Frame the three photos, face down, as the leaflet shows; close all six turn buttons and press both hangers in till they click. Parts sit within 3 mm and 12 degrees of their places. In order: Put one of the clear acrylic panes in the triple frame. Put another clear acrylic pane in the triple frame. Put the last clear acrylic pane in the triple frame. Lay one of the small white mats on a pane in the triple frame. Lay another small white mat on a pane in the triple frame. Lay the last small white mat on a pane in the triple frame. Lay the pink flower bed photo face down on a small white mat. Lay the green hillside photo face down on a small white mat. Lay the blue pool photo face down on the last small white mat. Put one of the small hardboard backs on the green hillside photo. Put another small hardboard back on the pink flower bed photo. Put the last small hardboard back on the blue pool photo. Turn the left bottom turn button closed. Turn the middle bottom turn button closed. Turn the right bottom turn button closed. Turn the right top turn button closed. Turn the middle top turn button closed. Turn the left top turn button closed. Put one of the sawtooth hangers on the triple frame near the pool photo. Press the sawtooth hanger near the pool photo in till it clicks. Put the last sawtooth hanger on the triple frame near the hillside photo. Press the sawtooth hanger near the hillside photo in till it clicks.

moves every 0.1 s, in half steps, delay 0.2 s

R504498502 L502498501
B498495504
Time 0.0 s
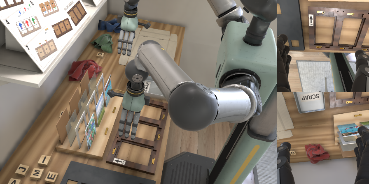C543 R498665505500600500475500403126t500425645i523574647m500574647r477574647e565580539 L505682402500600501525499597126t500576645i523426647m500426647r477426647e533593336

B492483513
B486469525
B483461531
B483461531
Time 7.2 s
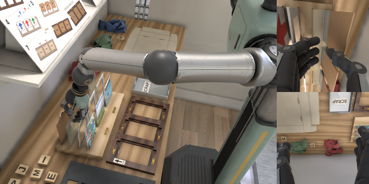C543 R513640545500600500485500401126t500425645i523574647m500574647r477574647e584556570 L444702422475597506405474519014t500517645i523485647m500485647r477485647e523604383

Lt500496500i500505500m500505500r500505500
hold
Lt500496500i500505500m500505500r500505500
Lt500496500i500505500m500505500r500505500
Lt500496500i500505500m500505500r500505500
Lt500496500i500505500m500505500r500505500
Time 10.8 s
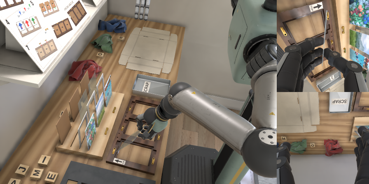C543 R514640544500600500485500401126t500425645i523574647m500574647r477574647e584556570 L517697401464590524424456549000t500509644i523494647m500494646r477494646e575609320

hold
hold
L502504501
L499514502497500501500
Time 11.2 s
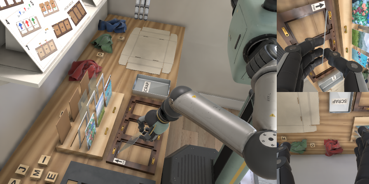C543 R513640544500600500485500401126t500425645i523574647m500574647r477574647e584556570 L517698401464590524424456549000t500509644i523494647m500494646r477494646e575609320

L499524502496500500500
Re498500499 L498528504i500508496m500507497e480512508
L499526502e489516504
L501520503500498500500e489512504
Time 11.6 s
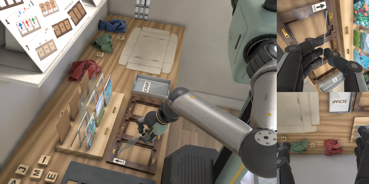C543 R513640544500600500485500401126t500425645i523574647m500574647r477574647e584556570 L517702401464590522424457549000t500509644i523494647m500494646r477494646e572610321

L500512509499490502500
L499508515501480503500
L496504522501472503500
L495500524501470503500
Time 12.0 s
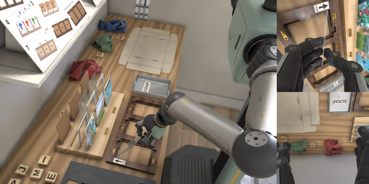C543 R514640544500600500485500401126t500425645i523574647m500574647r477574647e584556570 L516706402462590520422457546000t500509644i523494646m500494646r477494646e567612323

L495500524500472504500
L497502519500474504500
L501504512501482503500
L502502505
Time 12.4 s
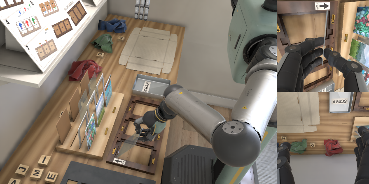C543 R513640544500600500485500401126t500425645i523574647m500574647r477574647e584556570 L514707407457589512415455528000t500509644i523494646m500494646r477494646e556611330

L502502501500498500500
hold
hold
hold
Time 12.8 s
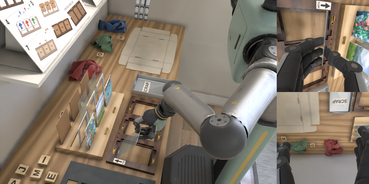C543 R514640544500600500485500401126t500425645i523574647m500574647r477574647e584556570 L514708408456589510414454522000t500509644i523494646m500494646r477494646e554612332

L504502500t500494498i500504499m500504499r500503499
L510510498t500501500i500501500m500501500r500501500
L518522495501500498500i500499500m500499500r500499500
L527534495501500494500t500501500
L530546493498500490500i500499499m500499499r500499499
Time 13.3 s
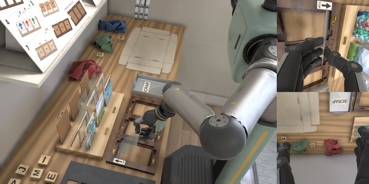C543 R513640544500600500485500401126t500425645i523574647m500574647r477574647e584556570 L515710408456589510414455522000t500510644i523493647m500493647r477494647e555613331

L530554493498500490500t500501500i500499500m500499500r500498500
L525560494498500490500t500505500i500495500m500494500r500494500
L522560495496500489500t500511500i500489500m500488500r500488500
L520550496497500492500t500517500i500484499m500484499r500485499
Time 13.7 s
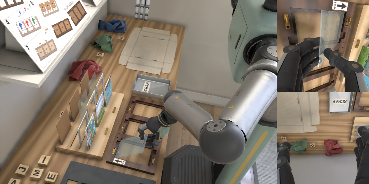C543 R514640544500600500485500401126t500425645i523574647m500574647r477574647e584556570 L522720406462592509411461523002t500511644i523491647m500491647r477491646e554618332

L521536497500500496500t500513501i500488500m500489500r500490500e504524502
L525518494t500506500i500495500m500495500e514518494
L525506494
L520498496t500499500
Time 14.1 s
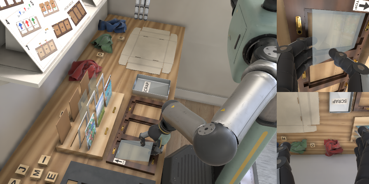C543 R513640544500600500485500401126t500425645i523574647m500574647r477574647e584556570 L526731405467594508409466523029t500524645i523477646m500478646r477478646e554623333

L515498496
hold
hold
hold
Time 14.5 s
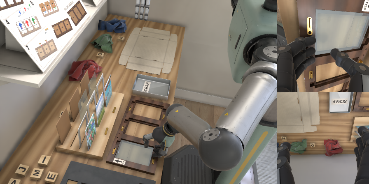C543 R514640544500600500485500401126t500425645i523574647m500574647r477574647e584556570 L529731404467594508409466523029t500524644i523478646m500478646r477478646e556623331

hold
L504482502t500497500i500503500m500503500r500503500
L501464507t500496500i500505500m500504500r500504500
L489442517498498499500m500504500r500505500
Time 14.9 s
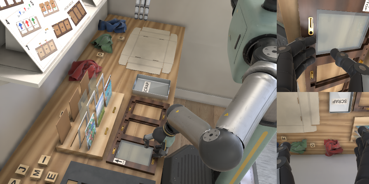C543 R513640544500600500485500401126t500425645i523574647m500574647r477574647e584556570 L529730404467594508409466523028t500524645i523478646m500478646r477478646e556623331

L473428527499498497500t500496500i500505500m500504500r500505500
L448424542499498497500t500496500i500504500m500504500r500505500
L426430555499498497500t500496500m500504500r500503500e430454561
L411436563497498496500t500498500i500501500m500501500r500501500
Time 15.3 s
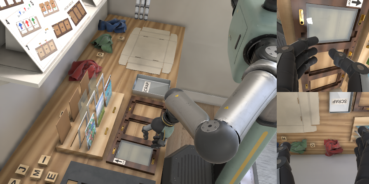C543 R514640544500600500485500401126t500425645i523574647m500574647r477574647e584556570 L524716410468594508408467522019t500519644i523484647m500483646r477484646e549616336

L407438566497498496500t500494498i500504499m500503499r500503499
L407440566499498497500t500499500i500501500m500501500r500501500
L405440567499498497500t500496499i500502499m500502499r500502499
L406444565499498497500t500501501i500499500m500500501r500499500e456462581
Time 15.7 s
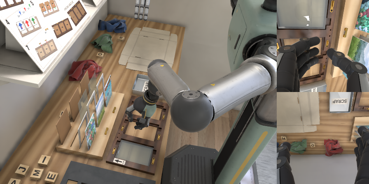C543 R513640545500600500485500401126t500425645i523574647m500574647r477574647e584556570 L506704422470595507407469521013t500516644i523486646m500485646r477486646e538609348

L406450565499498497500
L399462564r500499501
L395476564501498498500i500499501
L394490562501498498500
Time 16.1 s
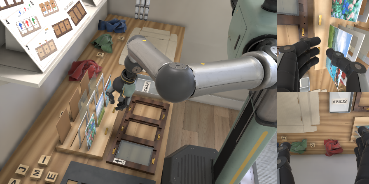C543 R514640545500600500485500401126t500425645i523574647m500574647r477574647e584557570 L482692438473596506406472520013t500516644i523486646m500485647r477486646e527601369

L393498559499498497500
L402508550
L420514536
L446516520
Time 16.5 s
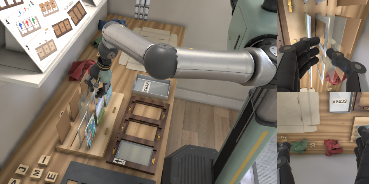C543 R513640545500600500485500401126t500425645i523574647m500574647r477574647e584557570 L459692451476597505405475519013t500516645i523485647m500485647r477485647e522603392

L468514507
hold
L498502495
hold
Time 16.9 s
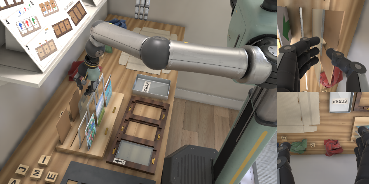C543 R513640545500600500485500401126t500425645i523574647m500574647r477574647e584557570 L451695455475597505405474519013t500516645i523485647m500485647r477485647e521606401

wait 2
L503498499
L503504499
L503514499
L501522498501498498500
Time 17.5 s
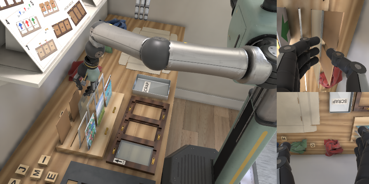C543 R513640545500600500485500401126t500425645i523574647m500574647r477574647e584557570 L451695454474597505405474519013t500516645i523485647m500485647r477485647e521606401

L501528498
L504526497
L504518497
L502508496502500501500
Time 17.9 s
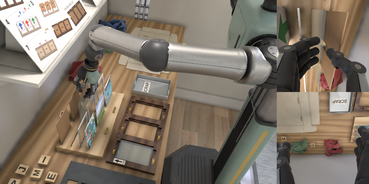C543 R513640545500600500485500401126t500425645i523574647m500574647r477574647e584557570 L450700455475597505405475518013t500516645i523485647m500485647r477485647e521610402

L504502497
hold
hold
hold
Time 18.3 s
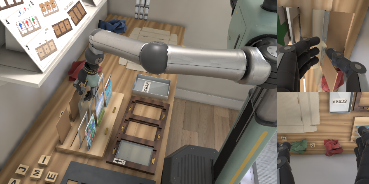C543 R513640545500600500485500401126t500425645i523574647m500574647r477574647e584557570 L450702454475597506405474518013t500516645i523485647m500485647r477485647e521611402

hold
hold
L504498497
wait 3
Lt500497501i500504500m500504500r500504500
Lt500496501i500506500m500506500r500505500
Lt500495500r500505500
Lt500494500i500506500m500506500r500506500
Lt500494500i500506500m500506500r500505500
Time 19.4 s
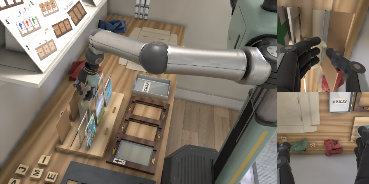C543 R513640545500600500485500401126t500425645i523574647m500574647r477574647e584557570 L451702454475597506405475518007t500514645i523489647m500489647r477489647e521611402

Lt500495500r500506500
L504496497t500496498i500502499m500502499r500501499
L504490497t500491495i500504497m500504497r500503498
L509476495501500503500t500485492i500507496m500507496r500506496
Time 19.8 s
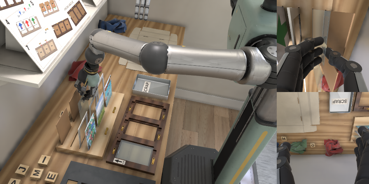C543 R513640545500600500485500401126t500425645i523574647m500574647r477574647e584557570 L451702454475597506405475518000t500511646i523493648m500493648r477493647e521610402

L521460494501500507500i500508496m500508496e502470470
L530444493502500510500t500485493i500509497m500509497r500508497
L538430490501500512500t500486493
L538414490503500513500i500509496
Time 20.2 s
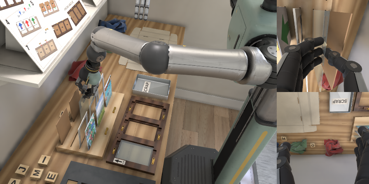C543 R513640545500600500485500401126t500425645i523574647m500574647r477574647e584557570 L453696454472596506406471518000t500509645i523493647m500493647r477493646e521605395

L530398493503502513500m500509496
L531396491503502513500
L539400488503504513500
L561424481502508510500
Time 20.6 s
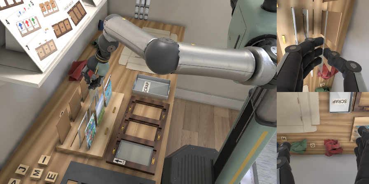C543 R514640545500600500485500401126t500425645i523574647m500574647r477574647e584557570 L460677452463593508409462518000t500508644i523494647m500494647r477493647e524594383

L587454472500512504500e525472435
L609480464499518502500e534462430
L620496461500520500500e538472427
L621512461501520498500e534498430
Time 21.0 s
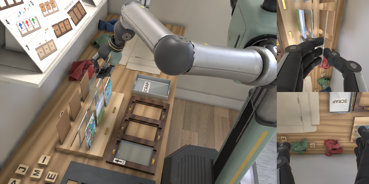C543 R513640545500600500485500401126t500425645i523574647m500574647r477574647e584556570 L475663448458590512413456524000t500508644i523494647m500494647r477493647e530586369

L611528465501520498500e527516440
L597550470499518497500
L581570475499514497500
L570580479500512500500
